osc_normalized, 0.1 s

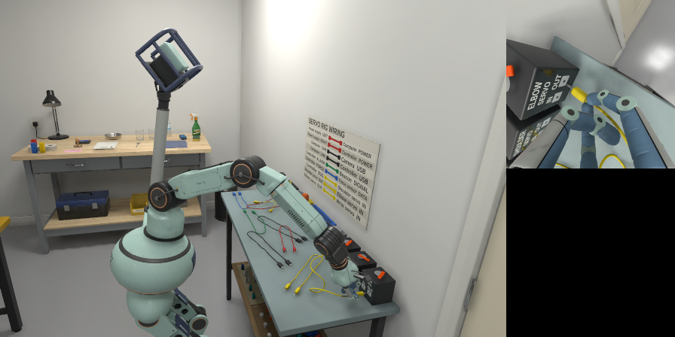R 578 -425 43, 47 -3 -88, -88 3 -47, 13, tips 0 28 100, 7 -2 141, -9 -1 142. Base. Camera -10 -1205 795, 25 92 -32, 97 -25 3

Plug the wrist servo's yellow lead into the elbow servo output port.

[0.024, 0.001, -0.002, 0.000, 0.000, 0.000, 0.82, 0.000, 0.000, 0.000, 0.000, 0.000, 0.000, 0.000, 0.000, 0.000, 0.000, 0.000, 0.000]
